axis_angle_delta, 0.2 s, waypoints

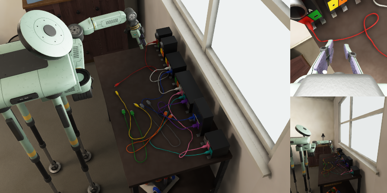R 698 353 97, 24 -14 -96, -51 -86 0, 31. Base. Camera 228 -1181 1483, 19 61 -77, 94 -33 -3

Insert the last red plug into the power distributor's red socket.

position: -3.3 -2.1 -0.3; rotation: -0.02 0.03 -1.00 19.0; gripper: 4.4
base: 0.0 0.0 0.0
